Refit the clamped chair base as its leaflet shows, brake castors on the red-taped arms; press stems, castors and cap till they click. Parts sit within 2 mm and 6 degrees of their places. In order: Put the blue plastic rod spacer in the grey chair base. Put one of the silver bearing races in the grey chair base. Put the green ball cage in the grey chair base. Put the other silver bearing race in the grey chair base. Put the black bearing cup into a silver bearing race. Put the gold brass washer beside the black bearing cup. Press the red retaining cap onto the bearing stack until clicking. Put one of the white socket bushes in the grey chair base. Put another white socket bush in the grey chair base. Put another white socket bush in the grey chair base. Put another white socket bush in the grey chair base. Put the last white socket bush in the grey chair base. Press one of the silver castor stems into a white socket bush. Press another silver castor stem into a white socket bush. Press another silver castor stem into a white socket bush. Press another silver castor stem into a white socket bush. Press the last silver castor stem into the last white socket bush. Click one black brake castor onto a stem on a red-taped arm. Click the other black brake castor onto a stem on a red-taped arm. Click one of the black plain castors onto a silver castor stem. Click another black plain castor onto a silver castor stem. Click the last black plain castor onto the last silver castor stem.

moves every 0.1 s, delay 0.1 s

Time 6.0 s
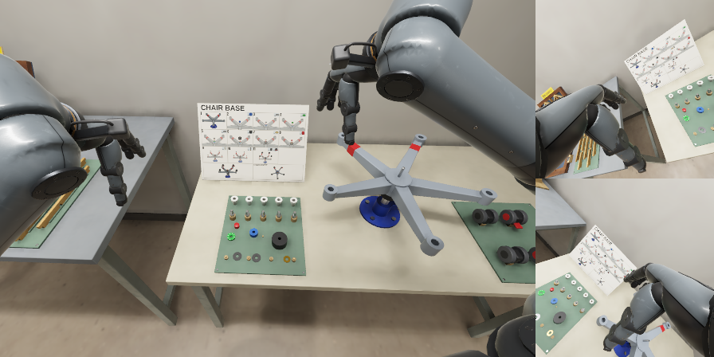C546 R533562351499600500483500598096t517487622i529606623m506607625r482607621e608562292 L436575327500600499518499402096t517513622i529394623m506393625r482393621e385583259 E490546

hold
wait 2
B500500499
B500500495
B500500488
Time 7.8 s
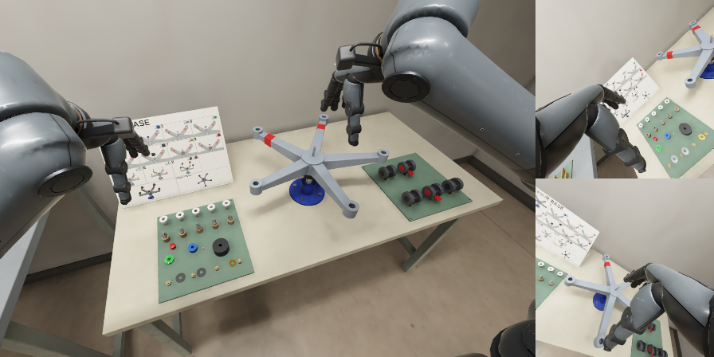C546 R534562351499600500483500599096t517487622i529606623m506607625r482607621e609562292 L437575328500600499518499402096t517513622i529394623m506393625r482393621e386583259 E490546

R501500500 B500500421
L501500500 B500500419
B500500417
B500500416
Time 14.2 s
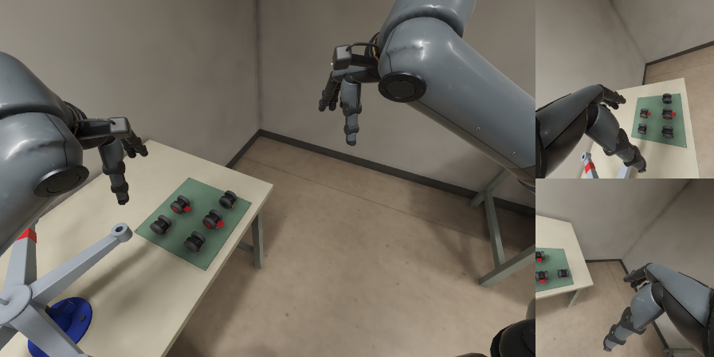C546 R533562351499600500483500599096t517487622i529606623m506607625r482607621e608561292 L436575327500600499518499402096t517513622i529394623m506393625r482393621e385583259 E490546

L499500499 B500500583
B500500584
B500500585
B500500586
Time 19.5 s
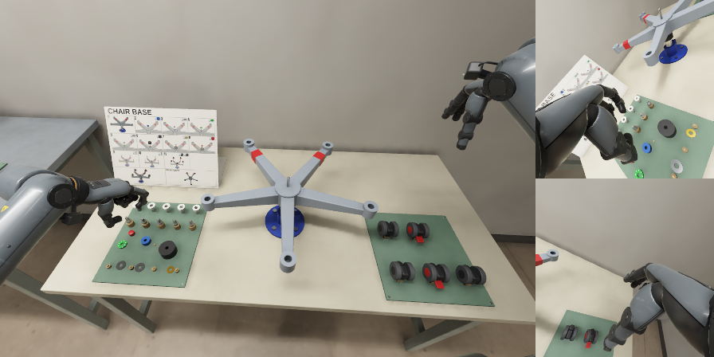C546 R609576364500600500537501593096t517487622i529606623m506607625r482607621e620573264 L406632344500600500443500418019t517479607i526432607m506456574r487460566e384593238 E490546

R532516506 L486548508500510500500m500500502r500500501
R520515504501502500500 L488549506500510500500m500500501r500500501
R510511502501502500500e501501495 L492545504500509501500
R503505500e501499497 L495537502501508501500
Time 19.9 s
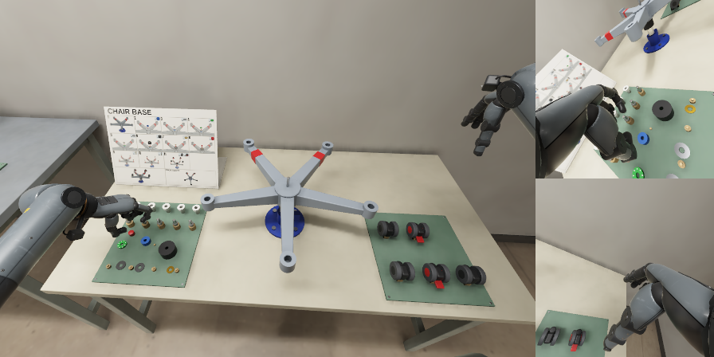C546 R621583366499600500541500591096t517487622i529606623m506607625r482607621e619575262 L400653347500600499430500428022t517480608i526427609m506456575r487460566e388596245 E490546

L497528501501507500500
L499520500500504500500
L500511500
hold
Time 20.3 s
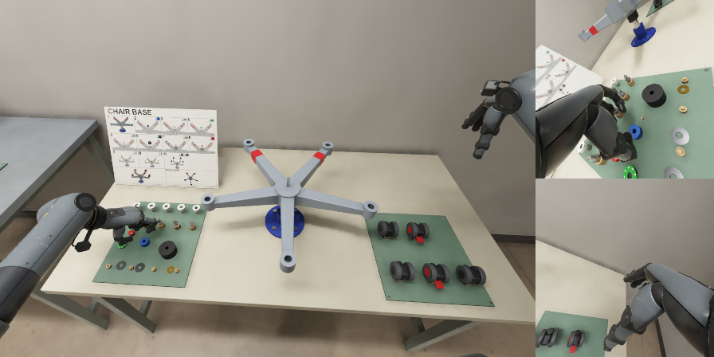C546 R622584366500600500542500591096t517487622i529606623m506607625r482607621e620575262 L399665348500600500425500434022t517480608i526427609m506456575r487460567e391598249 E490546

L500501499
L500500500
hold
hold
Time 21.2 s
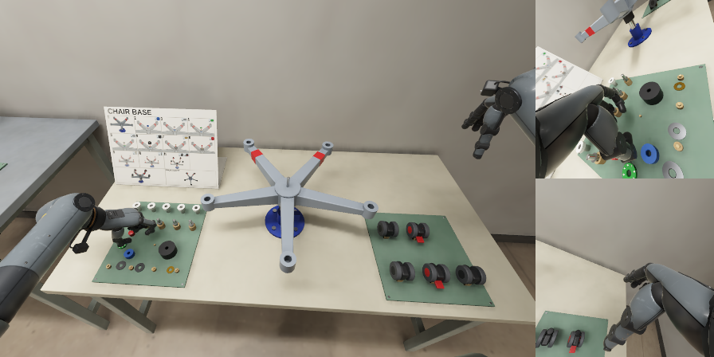C546 R622584366500600500542500591096t517487622i529606623m506607625r482607621e620575262 L398663346500600500420500440022t517480608i526427609m506456575r487460567e390597249 E490546

L487502489500514500500
L486504488500515500500
L488508488500514500500
L491511490499511500500
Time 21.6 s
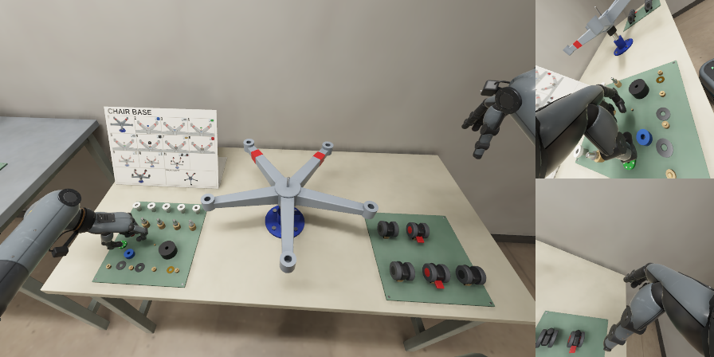C546 R622584366500600500542500591096t517487622i529606623m506607625r482607621e620575262 L392665341500600501409500458022t517480608i526427609m506456575r487460567e390595252 E490546

L495512494499507500500
L498511498
L499507500
L500502500500500501500
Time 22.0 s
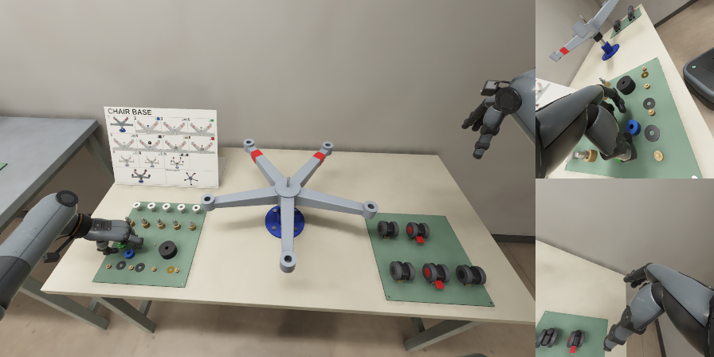C546 R622584366500600500542500591096t517487622i529606623m506607625r482607621e620575261 L390670339501600500406501466022t517480608i526427609m506456575r487460567e391595254 E490546

hold
hold
hold
L501508500
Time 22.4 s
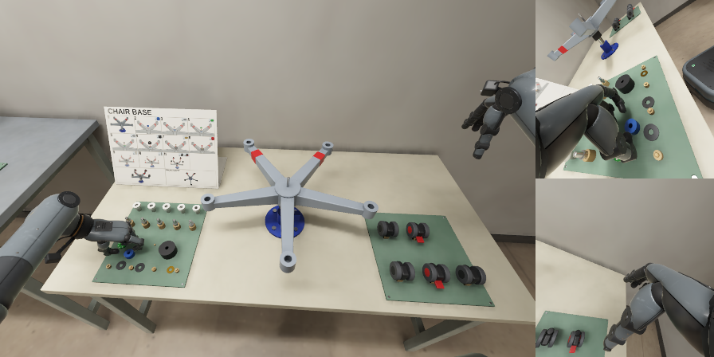C546 R622584366500600500542500591096t517487622i529606623m506607625r482607621e620575262 L390670339500600500406500466022t517480608i526427609m506456575r487460567e391595254 E490546

L501515500500500499500
L501515500
L501511500
L500507500
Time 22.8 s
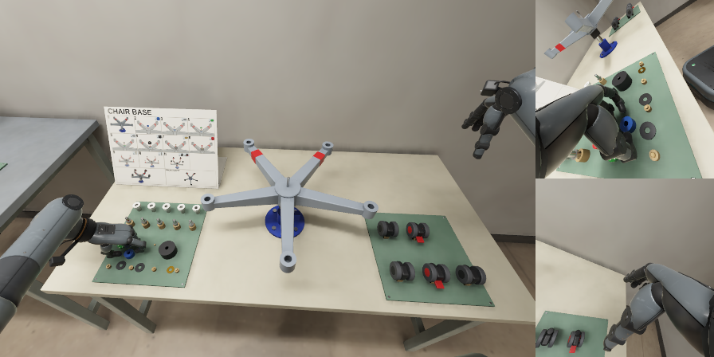C546 R622584366500600500542500591096t517487622i529606623m506607625r482607621e620575261 L391675339501600500406501466022t517480608i526427609m506456575r487460567e394597257 E490546

hold
hold
hold
Lt500495500i500505500
hold
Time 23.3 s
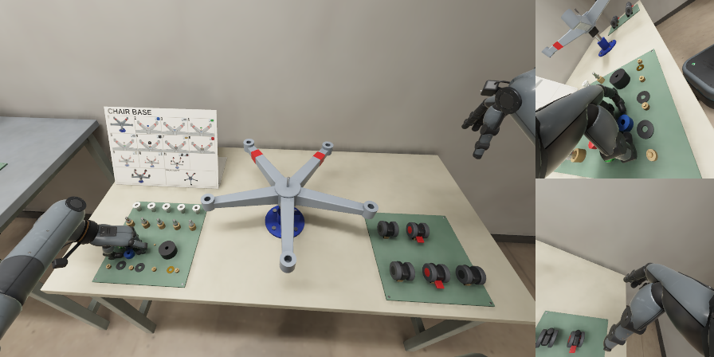C546 R622584366500600500542500591096t517487622i529606623m506607625r482607621e620575262 L391676339501600500406501466022t517480608i526427609m506456575r487460567e394597257 E490546

Li500505500
Li500505500
Lt500499500i500505500
Lt500499500i500505500
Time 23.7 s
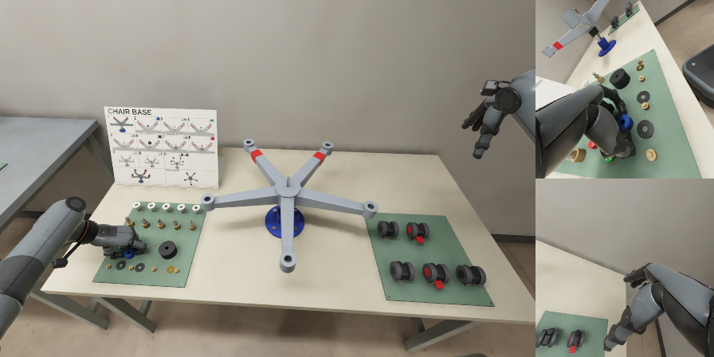C546 R622584366500600500542500591096t517487622i529606623m506607625r482607621e620575262 L391676339501600500406501466014t517475608i526433609m506456575r487460567e394597257 E490546

Lt500497500i500505500
Lt500500499i500501499
Lt500497499i500503498m500500498r500500498
Lt501494498i500506497m500500497r500500497
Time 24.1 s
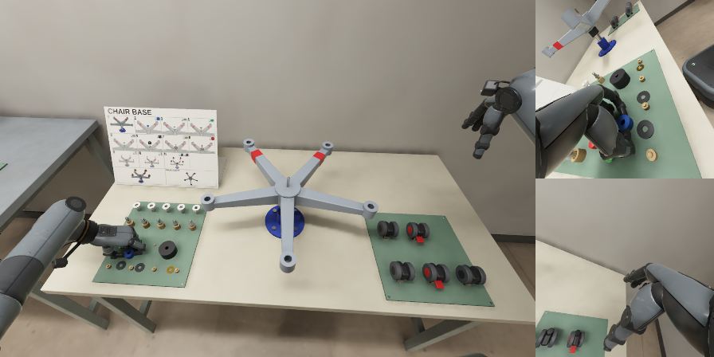C546 R622584366500600500542500591096t517487622i529606623m506607625r482607621e620575262 L391676339501600500406501466013t517475607i525436609m506456575r487460566e394597257 E490546

Lt501493498i500506497
L500499500t501493498i499508497m500500497r500500497
L500495500t501493498m500500497r500500497
L500489500m500500497
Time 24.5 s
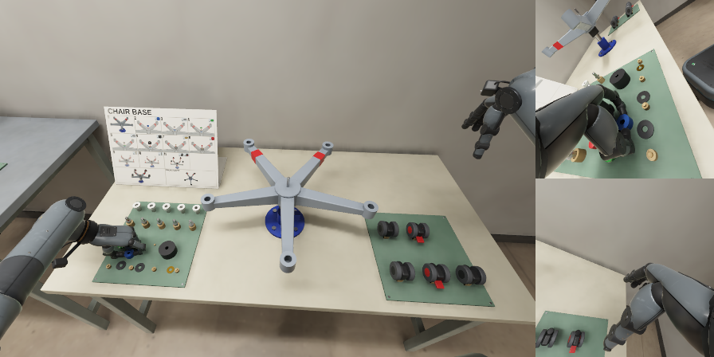C546 R622584366500600500542500591096t517487622i529606623m506607625r482607621e620575262 L391675339501600500406501466011t517473607i525436609m506456571r487460562e394597257 E490546

L500483500m500500497r500500497
L501477500
L503469500i499509496m500500497r500500497
L506459502
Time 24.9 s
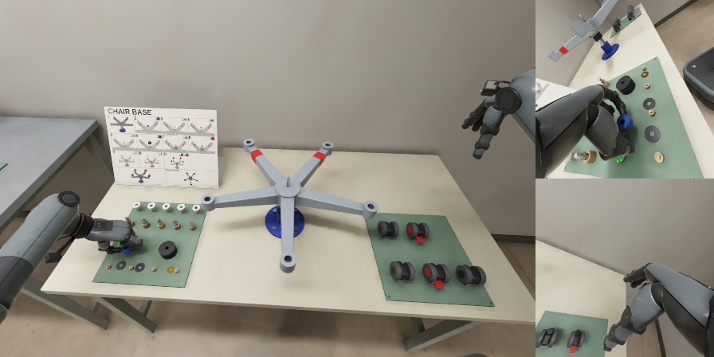C546 R622584366500600500542500591096t517487622i529606623m506607625r482607621e620575262 L391665339500600500406500466011t517473607i525436609m506456568r487460559e390595253 E490546

L512454503m500500497r500499498
L519452505
L526453507
R501500500 L532456509m500499498r500499499
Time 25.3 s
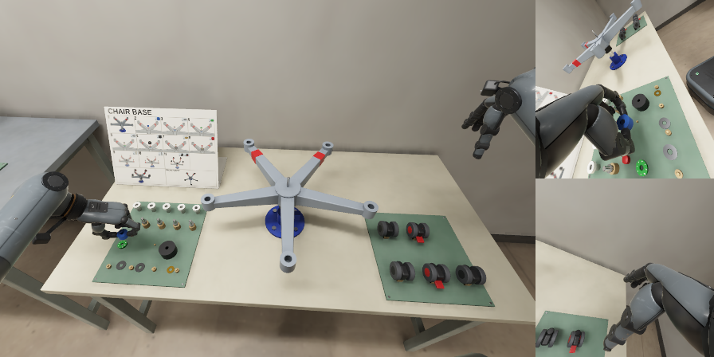C546 R622584366500600500542500591096t517487622i529606623m506607625r482607621e620575262 L399645341500600500406500466011t517473608i525436609m506456565r487459558e386591249 E490546

L538462511e498493508
L542467512500501499500
L545472512
L548476513
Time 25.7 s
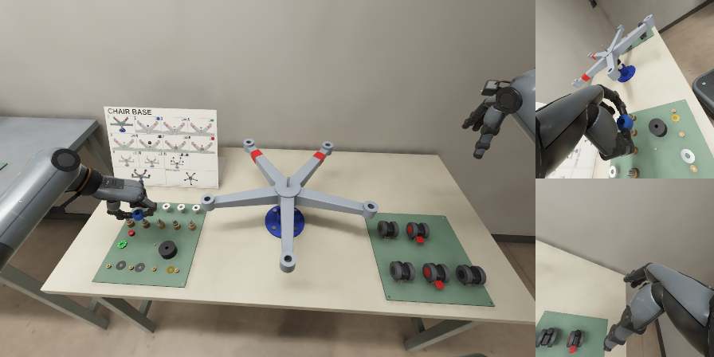C546 R622584366500600500542500591096t517487622i529606623m506607625r482607621e620575262 L417630346500600500406500467011t517473608i525436609m506455563r487458557e386589254 E490546

L550480514
L551483514500501500500
L552486514
L553489514
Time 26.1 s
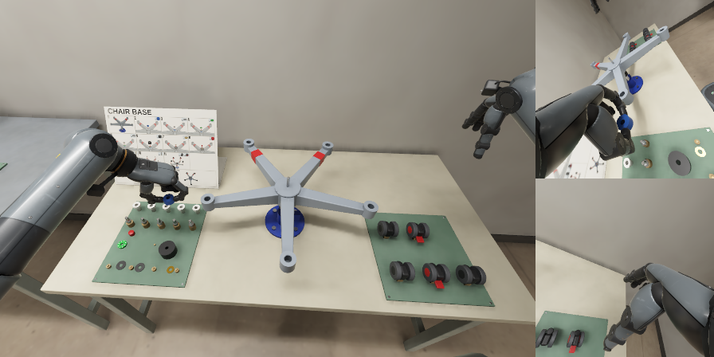C546 R622584366500600500542500591096t517487622i529606623m506607625r482607621e620575262 L439622352500600499405500468011t517473608i525436609m506455563r487458557e392589264 E490546

L552491514
L553492514
L553493514
L553493514
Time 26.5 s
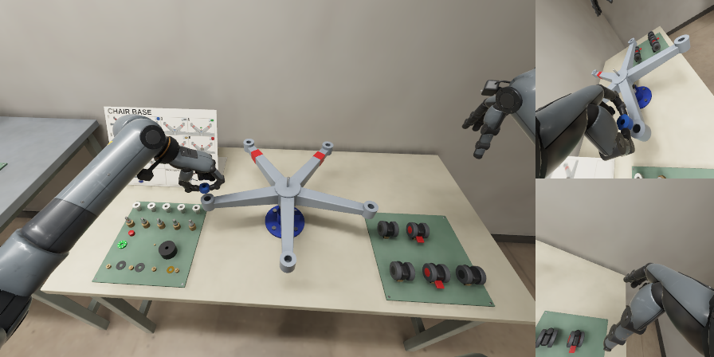C546 R622584366500600500542500591096t517487622i529606623m506607625r482607621e620575262 L462619359500600499405500468011t517473608i525436609m506455563r487458557e403589275 E490546

L553494514
L553494514501501500500
L553494514
L552494514
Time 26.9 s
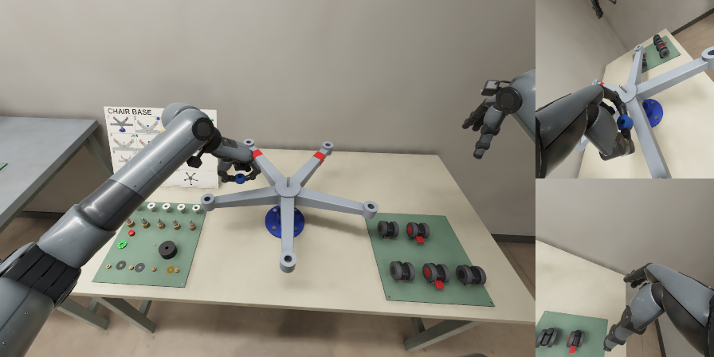C546 R622584366500600500542500591096t517487622i529606623m506607625r482607621e620575262 L485616365500600499405499469011t517473608i525436609m506455563r487458557e417587286 E490546

L551495514
L550496514
L544498512
L535500509
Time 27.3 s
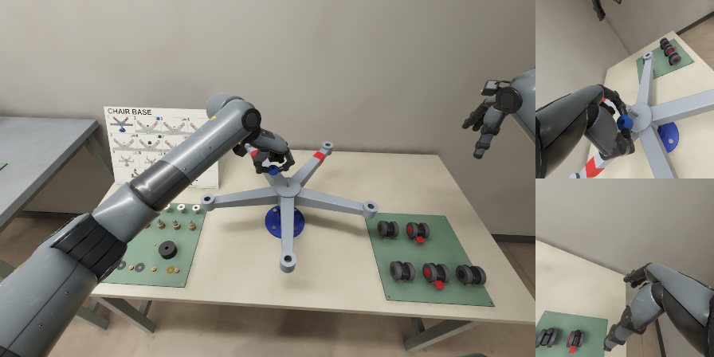C546 R622584366500600500542500591096t517487622i529606623m506607625r482607621e619575261 L507615371500600499405499469011t517473608i525436609m506455563r487458557e433581294 E490546

L523503506
L511506503
L503506501
L499503501
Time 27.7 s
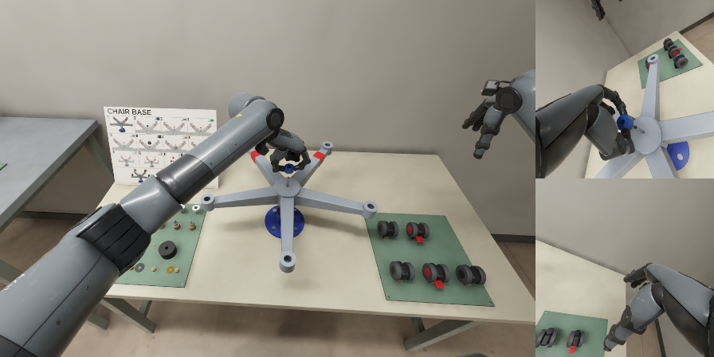C546 R622584366500600500542500591096t517487622i529606623m506607625r482607621e619575262 L513617373500600500405500468011t517473608i525436609m506455563r487458557e440580296 E490546

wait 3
L500500500
hold
hold
L501504498500500499500
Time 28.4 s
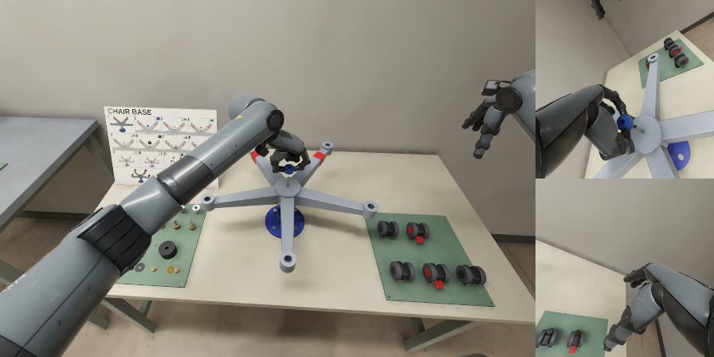C546 R622584366500600500542500591096t517487622i529606623m506607625r482607621e620575262 L513617373500600500405500468011t517473608i525436609m506455563r487458557e440580295 E490546

L501508496500500498500
L500509496500500498500
L499508497500500498500
L499508498
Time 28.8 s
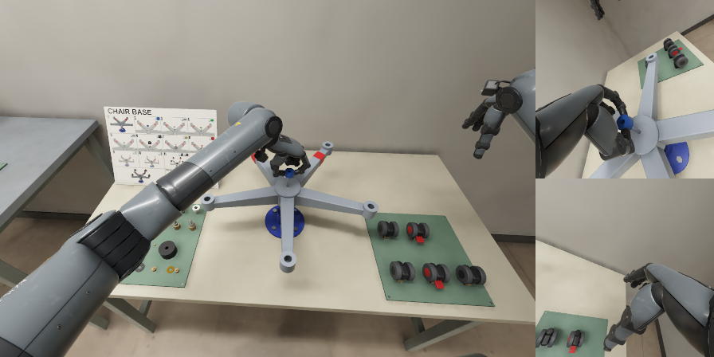C546 R622584366500600500542500591096t517487622i529606623m506607625r482607621e620575262 L514621371503600500405503468011t517473608i525436609m506455563r487458557e438583294 E490546

L499509499
L500510500
L500513500
L500514500
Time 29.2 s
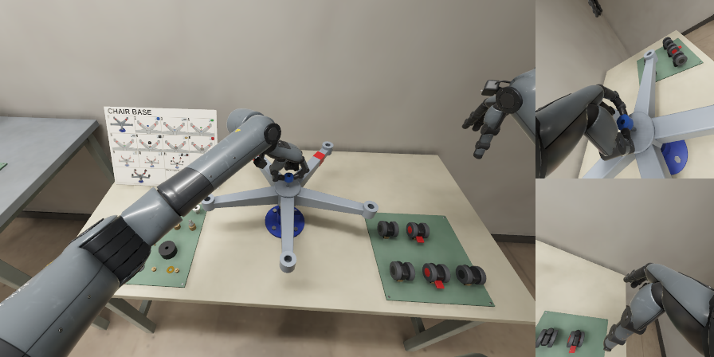C546 R622584366500600500542500591096t517487622i529606623m506607625r482607621e620575262 L513625371503600500405503468011t517473608i525436609m506455563r487458557e439584293 E490546

L500515500
L500514500
L500511500
L500506500
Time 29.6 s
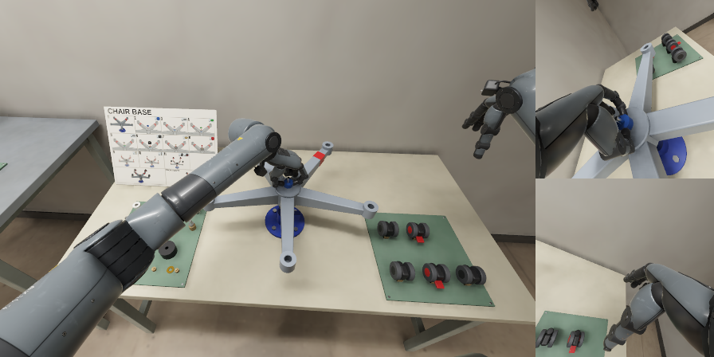C546 R622584366500600500542500591096t517487622i529606623m506607625r482607621e620575262 L513631371503600500405503468011t517473608i525436609m506455563r487458557e440586292 E490546

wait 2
Lt501497499i500505498
Lt501500500i500501500
Lt500501500i500499500
Lt500502500i500498500
Lt500503500i500498500
Lt500504501i500497500
Lt500508501i501492500m500501504r500501504
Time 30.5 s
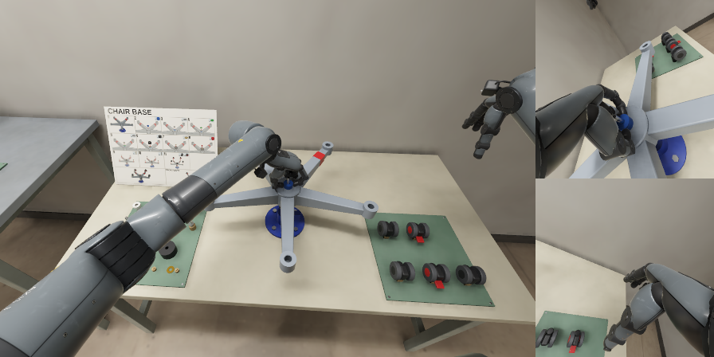C546 R622584366500600500542500591096t517487622i529606623m506607625r482607621e620575262 L513632371503600500405503468015t517476608i526434610m506455563r487458557e440586292 E490546

Lt500505500m500500506r500502506
Lt500504500m500500506r500501508
Lt500501499i500499499m500500506
Lt500500499m500500505r500500504
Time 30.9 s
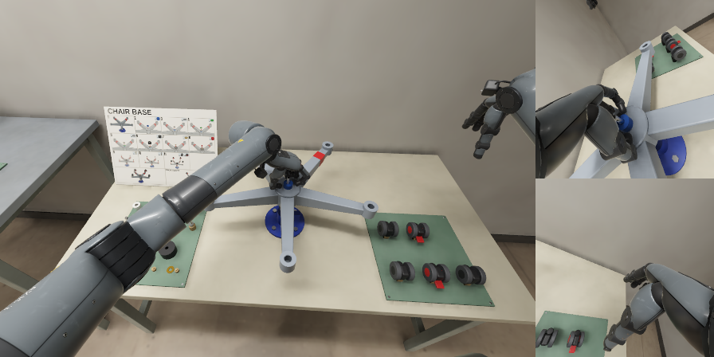C546 R622584366500600500542500591096t517487622i529606623m506607625r482607621e620575262 L514632371503600500405503468024t517481608i526427610m506455569r487460563e440586292 E490546

Lt500499500m500501505
hold
hold
L499495500
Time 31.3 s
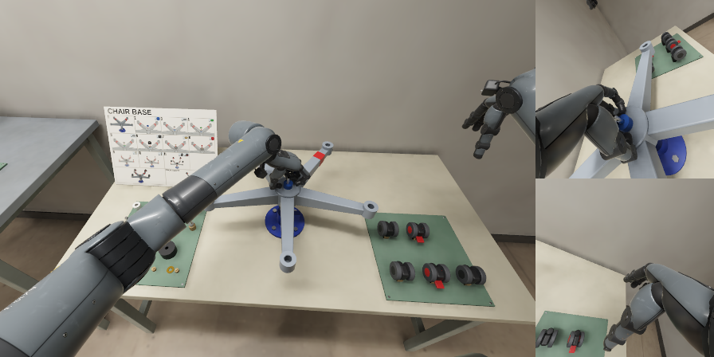C546 R622584366500600500542500591096t517487622i529606623m506607625r482607621e620575262 L514632371503600500405503468023t517481608i526427609m506456575r487460566e440586292 E490546

L500488500
L500478499
L500470499
L498468498500499500500e489487506
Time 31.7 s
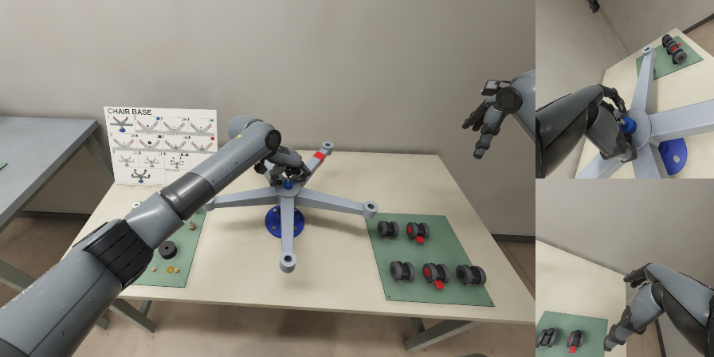C546 R622584366500600500542500591096t517487622i529606623m506607625r482607621e620575261 L513625371503600500405503468022t517481608i526427609m506456575r487460566e439584293 E490546

L494472496500498500500e483489504
L486480491500497500500e477498498
L476488483499496500500
L467495477499492500500
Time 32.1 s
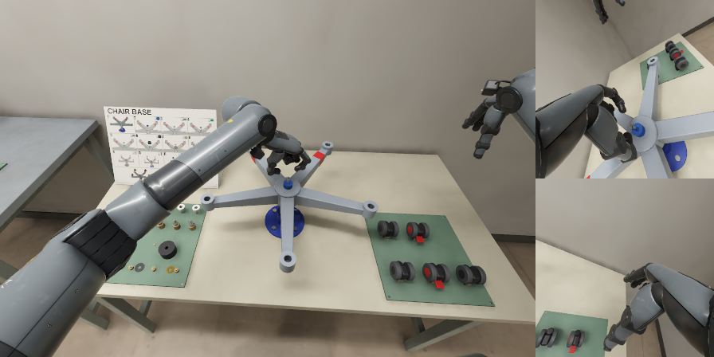C546 R622584366500600500542500591096t517487622i529606623m506607625r482607621e619575262 L509614368503600500406503465022t517481608i526427609m506456575r487460566e428583292 E490546

L461501473500488500500
L458506470500486500500
L457510470499487500500
L457512471499490500500
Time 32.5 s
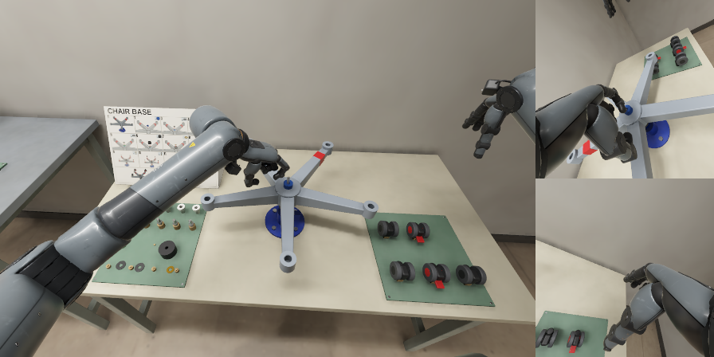C546 R622584366500600500542500591096t517487622i529606623m506607625r482607621e620575262 L492615356503600501414503449022t517481608i526427609m506456575r487460566e410592279 E490546

L456513473499491500500
L456513475499491500500
L454513476499490501500
L453514478499490501500
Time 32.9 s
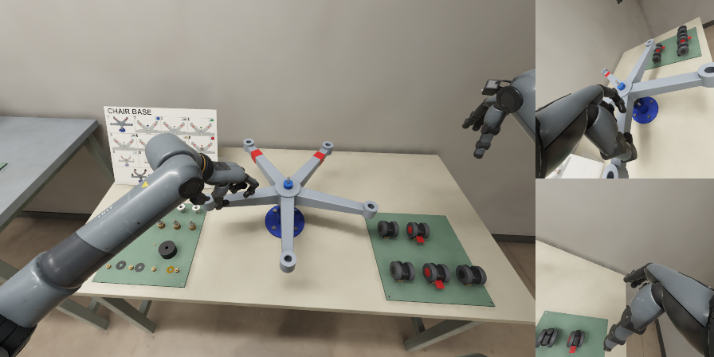C546 R622584366500600500542500591096t517487622i529606623m506607625r482607621e620575262 L473620345503600501423503437022t517481608i526427609m506456575r487460566e396596261 E490546

L451514480499491500500
L450513483500491500500
L450513485500490501500
L449513487499490501500
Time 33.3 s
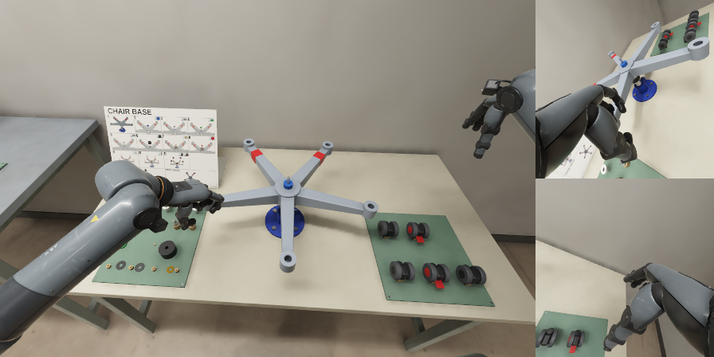C546 R622584366500600500542500591096t517487622i529606623m506607625r482607621e620575262 L452626336502600502433502426022t517481608i526427609m506456575r487460566e386595242 E490546

L449513490499491500500
L450514492499491501500
L450515493499490501500e494494471
L451519494500488501500
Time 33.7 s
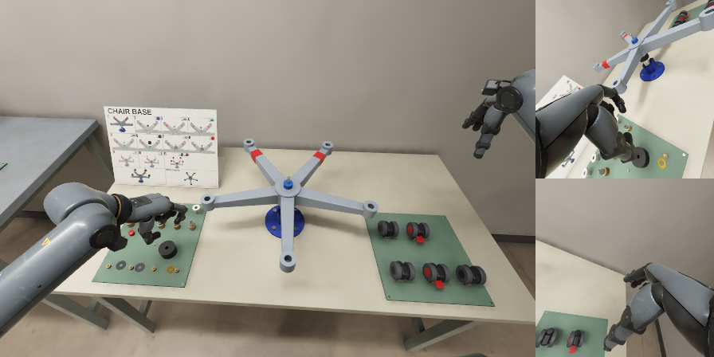C546 R622584366500600500542500591096t517487622i529606623m506607625r482607621e620575262 L430632332501600501444501417022t517481608i526427609m506456575r487460566e381591228 E490546

L453524494500486501500
L457530495500487501500
L463537496500489500500
L470543496499490500500
